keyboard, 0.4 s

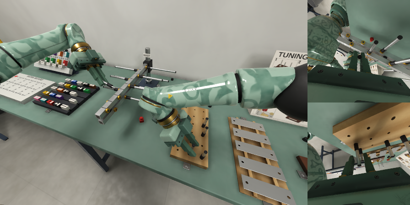R 130 362 169, 62 70 -36, 50 0 87, 28. L -199 242 376, 54 65 -53, 45 32 84, 9. Base. Head 17 43. Camera 432, 0 68 73, 100 0 0

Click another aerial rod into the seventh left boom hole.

L> a28 f51 s5 k11 q10 l2 x9
